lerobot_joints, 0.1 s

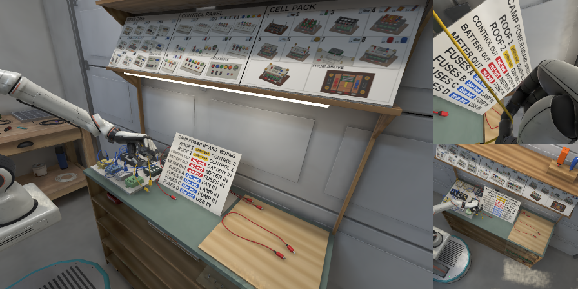R joints 15 -5 134 96 -48 -88, 498 -308 193, -10 -66 -74, 85 -44 28, 0, tips 24 58 155, 27 73 157, 9 64 89, -14 61 79, -31 59 72. Torso joints 489. Base. Camera 2 -977 662, 77 49 -40, 56 -83 6
{"j1.pos": 15.3, "j2.pos": -4.9, "j3.pos": 134.4, "j4.pos": 96.0, "j5.pos": -47.5, "j6.pos": -87.6, "grip.pos": 0, "thumb_x.pos": 24.0, "thumb_y.pos": 58.2, "thumb_z.pos": 155.1, "index_x.pos": 26.5, "index_y.pos": 73.5, "index_z.pos": 157.4, "middle_x.pos": 9.1, "middle_y.pos": 64.1, "middle_z.pos": 88.8, "ring_x.pos": -14.1, "ring_y.pos": 60.6, "ring_z.pos": 79.3, "little_x.pos": -31.2, "little_y.pos": 59.3, "little_z.pos": 72.0, "t1.pos": 488.5, "forward.pos": 0.0, "left.pos": 0.0, "turn_left.pos": 0.0}

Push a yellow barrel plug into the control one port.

{"j1.pos": 18.6, "j2.pos": -2.2, "j3.pos": 135.5, "j4.pos": 91.0, "j5.pos": -44.7, "j6.pos": -86.5, "grip.pos": 0, "thumb_x.pos": 25.8, "thumb_y.pos": 67.6, "thumb_z.pos": 150.7, "index_x.pos": 28.4, "index_y.pos": 64.0, "index_z.pos": 151.9, "middle_x.pos": 9.1, "middle_y.pos": 64.5, "middle_z.pos": 88.7, "ring_x.pos": -14.8, "ring_y.pos": 60.3, "ring_z.pos": 79.5, "little_x.pos": -30.6, "little_y.pos": 59.3, "little_z.pos": 71.9, "t1.pos": 488.6, "forward.pos": 0.0, "left.pos": 0.0, "turn_left.pos": 0.0}
